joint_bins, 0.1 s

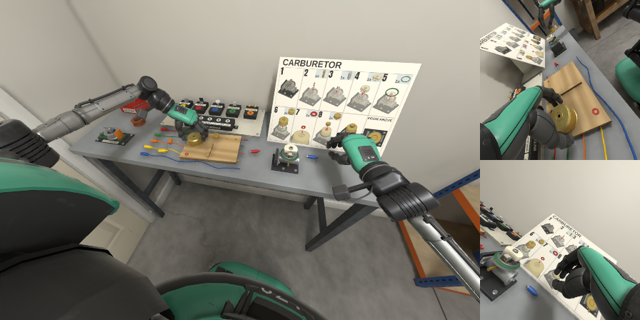R joints 15 44 -31 125 4 -33 40, 523 -97 105, 60 27 -75, 68 32 66, 8, tips 15 35 124, 21 58 125, 4 58 125, -12 59 122, -28 61 110. L joints 55 70 -54 77 115 -72 -76, 487 390 39, 1 -2 -100, -32 95 -2, 66, tips 15 -6 125, 24 -87 125, 6 -87 125, -10 -40 66, -22 -39 60. Torso joints 277. Base. Head 21 45. Camera 114 30 467, 59 26 -77, 36 -93 -3

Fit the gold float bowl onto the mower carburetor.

128 128 128 128 128 128 128 21 128 128 128 128 128 128 128 128 128 128 128 128 128 128 128 128 128 128 128 128 128 128 171 128 126 128 128 130 128 128 130 128 128 128 128 128 128 128 128 128 128 128 128 128
